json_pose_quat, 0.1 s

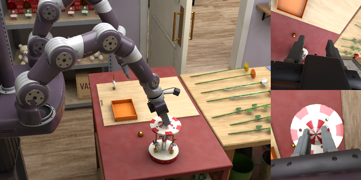R 572 -75 202, 35 1 -94, 4 -100 0, 28. L 476 215 284, 33 5 -94, 90 28 33, 54. Base. Camera 253 -1186 1093, 14 83 -54, 99 -16 1
{"right": {"position": [0.572, -0.075, 0.202], "rotation": [0.003, -0.984, -0.021, -0.179], "gripper": 0.028}, "left": {"position": [0.476, 0.215, 0.284], "rotation": [0.119, 0.586, 0.792, 0.121], "gripper": 0.054}, "base": [0.000, 0.000, 0.000]}

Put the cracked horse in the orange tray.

{"right": {"position": [0.590, -0.086, 0.222], "rotation": [0.003, -0.984, -0.017, -0.179], "gripper": 0.018}, "left": {"position": [0.479, 0.161, 0.268], "rotation": [0.109, 0.717, 0.675, 0.137], "gripper": 0.050}}
